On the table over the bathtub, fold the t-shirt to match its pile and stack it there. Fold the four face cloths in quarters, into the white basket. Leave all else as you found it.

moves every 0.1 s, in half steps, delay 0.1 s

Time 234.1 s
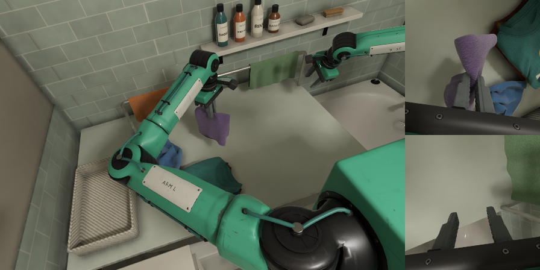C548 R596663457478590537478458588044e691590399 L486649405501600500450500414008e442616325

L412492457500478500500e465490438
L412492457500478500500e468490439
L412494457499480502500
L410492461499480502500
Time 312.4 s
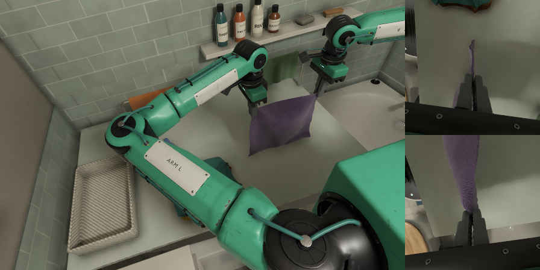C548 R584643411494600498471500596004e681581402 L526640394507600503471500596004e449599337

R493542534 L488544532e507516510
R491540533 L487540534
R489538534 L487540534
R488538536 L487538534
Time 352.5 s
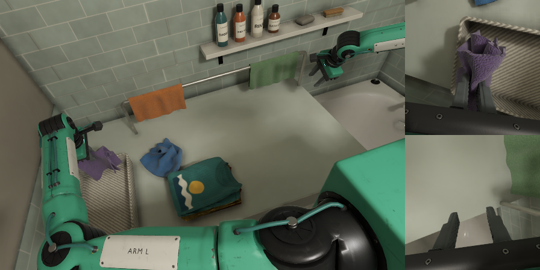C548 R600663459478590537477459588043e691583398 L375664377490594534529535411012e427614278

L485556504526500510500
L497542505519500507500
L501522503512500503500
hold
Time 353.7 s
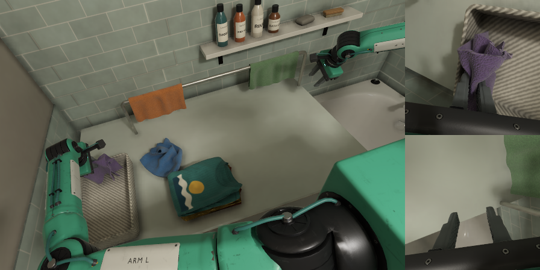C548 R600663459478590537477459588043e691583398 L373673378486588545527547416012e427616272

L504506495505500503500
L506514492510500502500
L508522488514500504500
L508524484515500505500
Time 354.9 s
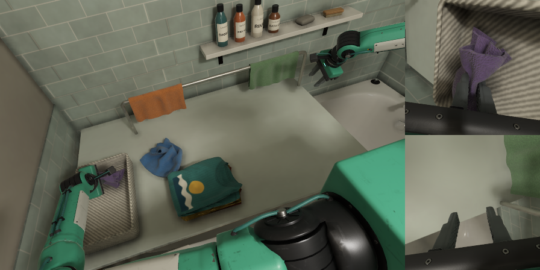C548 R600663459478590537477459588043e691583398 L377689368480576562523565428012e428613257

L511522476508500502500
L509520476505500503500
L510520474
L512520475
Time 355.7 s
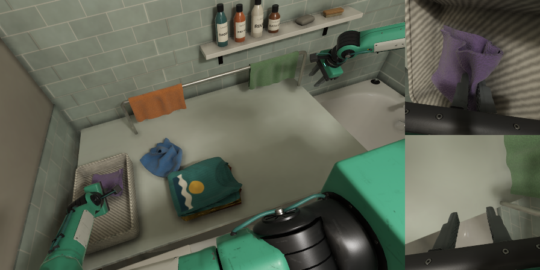C548 R600663459478590537477459588043e691583398 L380698359480574564522567430012e429610252

hold
hold
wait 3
L504496500
L506496501
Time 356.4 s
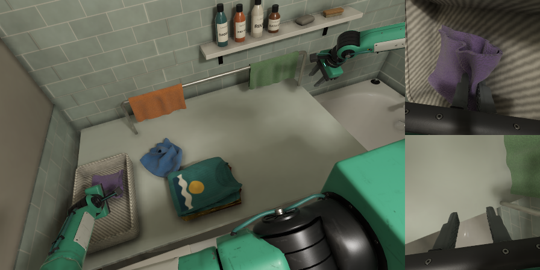C548 R600663459478590537477459588043e691583398 L380698359480574564522567430012e429610252

L504496500
hold
hold
L503496499502500501506
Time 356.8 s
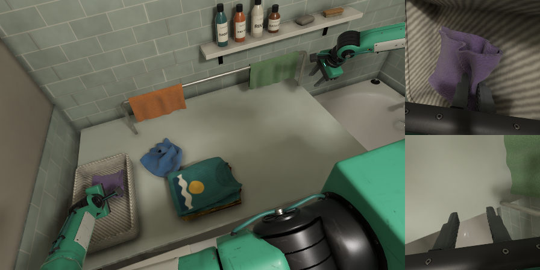C548 R600663459478590537477459588043e691583398 L380698359480574564522567430013e429610252

L502494501
L501494503500500500510
L499492506500500500509
L499490506500500500513
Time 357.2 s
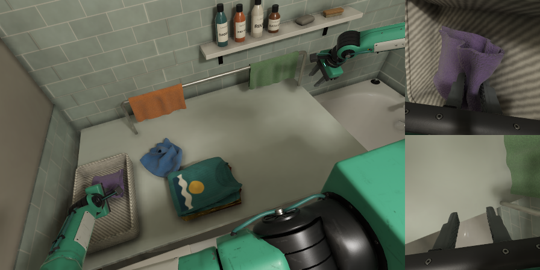C548 R600663459478590537477459588043e691583398 L380698359480574564522567430022e429610252

L499488506
L501488507500500500510
L501490507
hold
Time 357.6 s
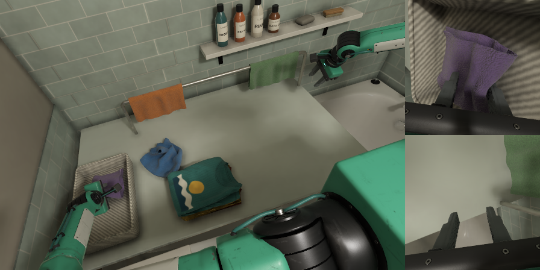C548 R600663459478590537477459588043e691583398 L380696361480574564522567429042e429611252

L502496501
hold
hold
L504492491
L508486484
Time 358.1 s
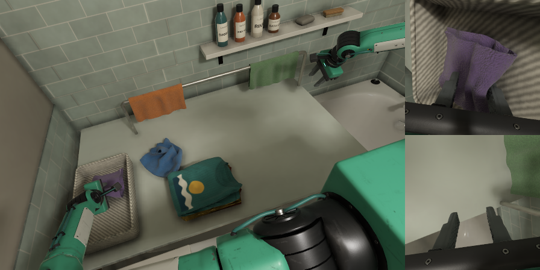C548 R600663459478590537477459588043e691583398 L380695360480574564522567429042e429610252

L510482474
L511480467
L513478466
L512478468
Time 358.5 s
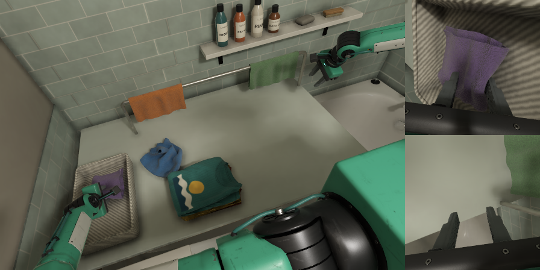C548 R600663459478590537477459588043e691583398 L382692355480574564522567430042e429604248

L512478468
L512478468
L510474478491502496500
L507470490481502493500
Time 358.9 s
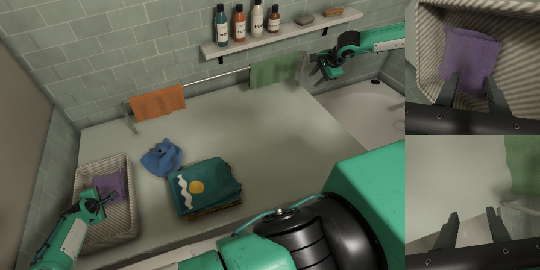C548 R600663459478590537477459588043e691583398 L384686349482577561523564426042e431597244

L505468498475500493500
L506466501471500491503
L506466501469500490500
L508464502469500490500
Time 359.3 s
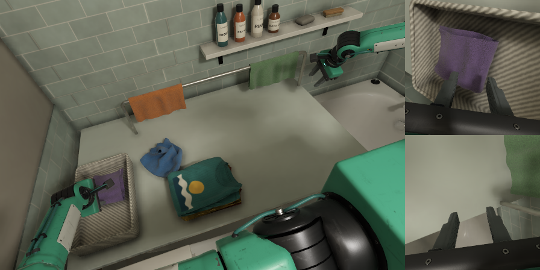C548 R600663459478590537477459588043e691583398 L385681349486588545526547416045e430598245

L508464502473500492500
L509462504475500493500
L509462504475500493500
L509464504475500493500
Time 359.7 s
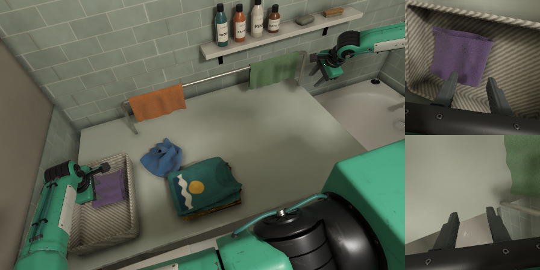C548 R600663459478590537477459588043e691583398 L386673350491596527528528408045e429605251

L510472502481500493500
L508480502488500497500
L505488498494500499500
L503494497
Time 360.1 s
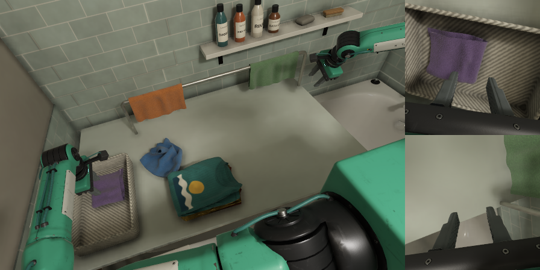C548 R600663459478590537477459588043e691583398 L387669350494598517529518406045e428609255

hold
hold
B500499500
B500490500
B500475500
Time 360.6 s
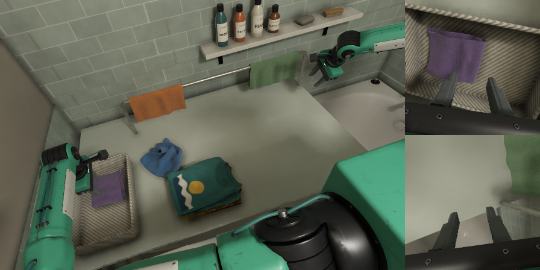C548 R600663459478590537477459588043e693583398 L387669350495598517529518406045e429609256

B500462500
B500459500
B500467500
B500483500
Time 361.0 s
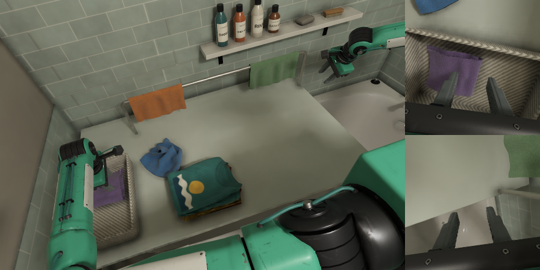C548 R619664465478590537478459588043e708583403 L405667356494598516529518406045e444609261

hold
hold
hold
hold
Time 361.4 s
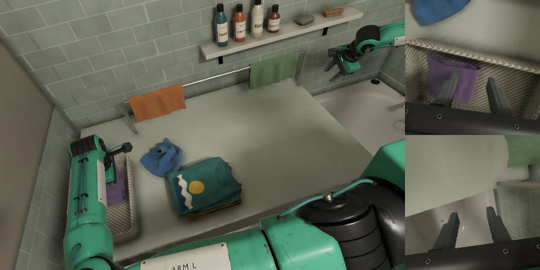C548 R616663464479590537477459588043e708583403 L403670355495598517529517406045e445609261

hold
hold
hold
hold
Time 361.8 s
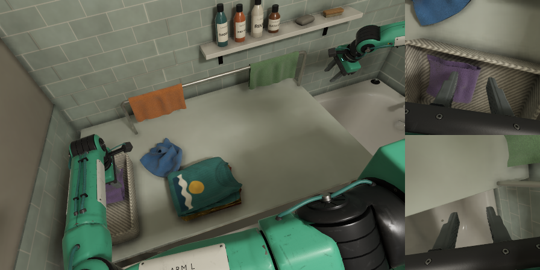C548 R618663464478590537477459588043e709583403 L405668356494598517529518406045e445609261

hold
L516486508497508501500
R503498499 L532474517496518500500
R501496498 L545464527494526499500
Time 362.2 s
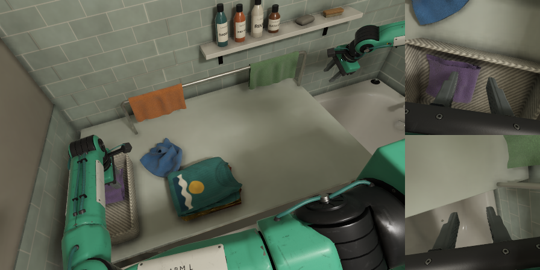C548 R617663464478590537477459588043e708583403 L406667357495599516525517405045e445610262

R496494498 L555460534491532500500
R496494498 L558458537491536500500
R496494498 L556460537491536500500
R498494499 L557462535491534500500
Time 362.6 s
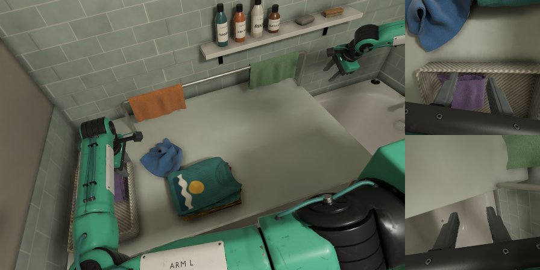C548 R616662464478590537477459588043e708582403 L417659364498599510501510401045e445614270

R498492499 L557464535491534500500
R498492499502500501500 L557468535491536500500
R496492498 L557472535491536500500
R496492500 L556478532491536500500
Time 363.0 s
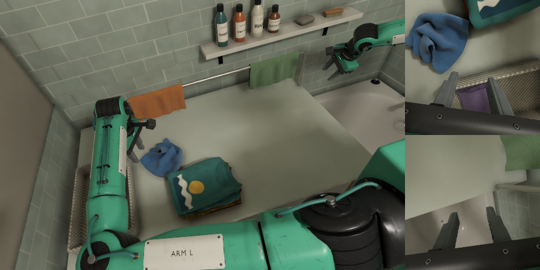C548 R615661464478590537477458588043e707582404 L430652373499600503472503404045e445618281

R496492500 L556482532493536501500
R496492500 L554484531497536501500
R494490499 L552486530497536501500
R494488499 L550488530498536504500e505502542
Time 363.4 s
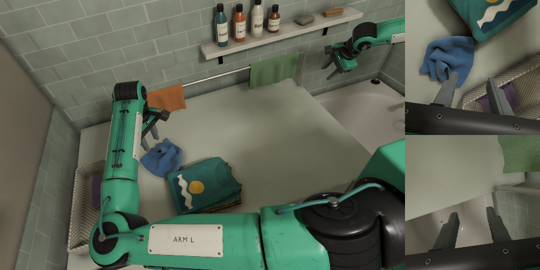C548 R614660465478590537477458588043e706581404 L440649379499600500450499414045e446620290

R496488500 L550490530498536504500e504492539
R496490500 L548490529498536504500e503486537
R493490501 L549490527498536504500e505492537
R493488501 L547492526498536504500e505492533
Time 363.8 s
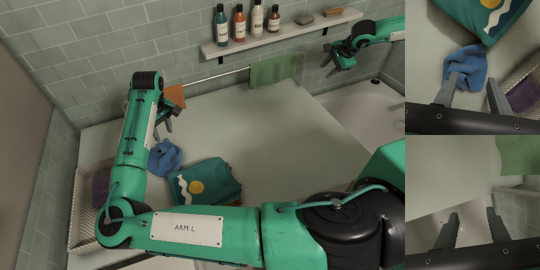C548 R612658465478590537477458588043e704580404 L451647386495600499428496431045e447618297

R495488502 L547492526499536502500e505484537
R495488502 L547492526499536502500
R495488502 L547492526498536504500
R493488501 L547494526498534504500e509490542
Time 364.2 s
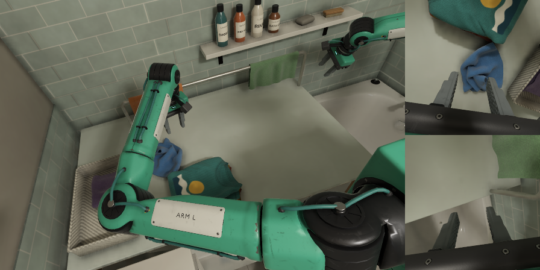C548 R610655466478590537477458588043e703580405 L461646392493600499412493453045e448616305

R493488501 L548494529498536504500e509482542
R492486503 L548492529498536504500e511486543
R492486503 L550492530499536502500e513488543
R492488503 L551492532499536502500e513480543
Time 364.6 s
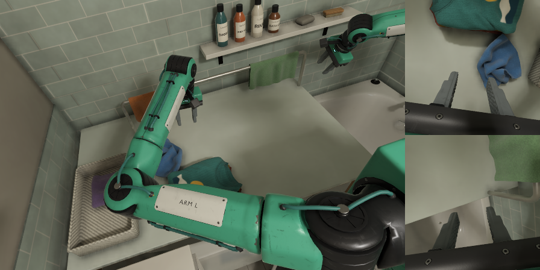C548 R608653467478590537477458588043e701578405 L471645398490599500403490478045e450612313

R491486505 L551492532498536504500e516482547
R493486506 L553492533498536504500
R493486506 L554492536498536504500
R491486505 L557492539500536504500
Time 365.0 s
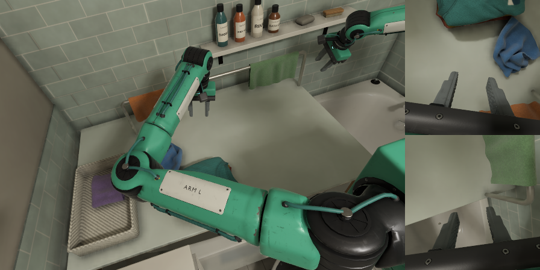C548 R606650469478590537477458588043e699578406 L482643406487599502401487505045e454610322

R491486505 L558490542501536503500
R490484507 L561488545505536504500
R490484508 L565488550508534506500
R489482510 L570486554510534507500
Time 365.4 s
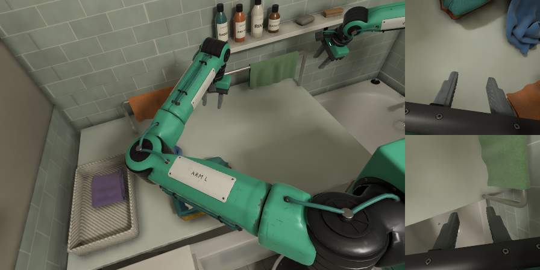C548 R604648470478590537477458588043e697577407 L495642416485599507407483532045e460609334

R489480510 L572484559511534505500e540488558
R487480514 L573484562509534504500
R487480514 L573484566509534504500
R486482516 L573484571510536507500
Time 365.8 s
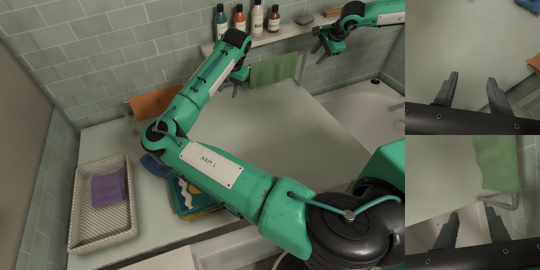C548 R601644474478590537477458588043e693576408 L511639429484597518418477553045e470607346

R485482517 L574486574510536507500
R484484521 L571488575511534505500
R484484521 L567488575511534505500e560488552
R486488522 L562490577511534505500e560486547
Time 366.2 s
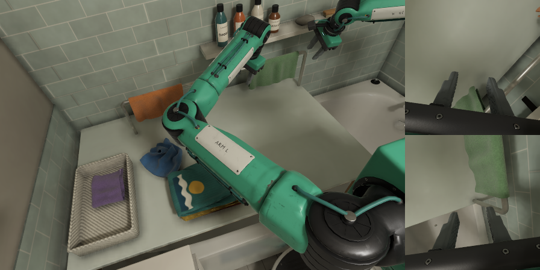C548 R598641478478590537477458588043e689575409 L527636445486595528436470571045e482605358

R485490524 L556492579511534505500e563502544
R482494529 L548498582511532505500
R481494536 L543502588510528502500
R479498541 L534506593509522500500
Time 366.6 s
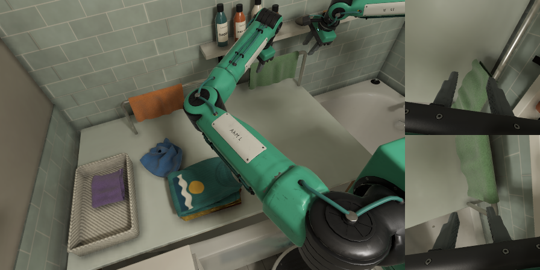C548 R594639485478590537477458588043e682577411 L539635463490592537457462582045e497604367

R478498543 L528508592509520500500
R484496535 L517506574506514501500
R489494524 L509504548504510500500
R494496508 L503500521
